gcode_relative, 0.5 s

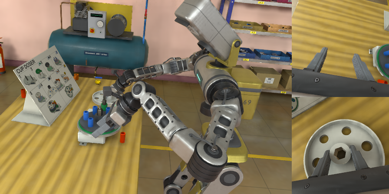R 529 -429 27, 58 -29 -77, -45 -89 0, 45. L 479 260 241, 67 -6 -74, -8 -100 0, 60. Base. Camera 363 1054 761, -4 -90 -44, -100 0 9

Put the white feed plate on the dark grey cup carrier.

T1 G91 G1 X-10.0 Y34.7 Z76.6 A0.1 B0.0 C8.6 S35.0
